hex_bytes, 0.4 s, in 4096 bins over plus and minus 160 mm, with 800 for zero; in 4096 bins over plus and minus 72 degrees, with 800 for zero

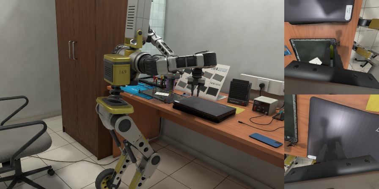R 384 463 1588, 2 100 5, 93 0 -37, 26. L 228 454 1692, -2 100 1, -87 -1 -49, 10. Base. Camera 1320, 1 29 96, 100 -4 0

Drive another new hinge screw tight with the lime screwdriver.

800800800800800800C3180D80380D800800800FF8800800800
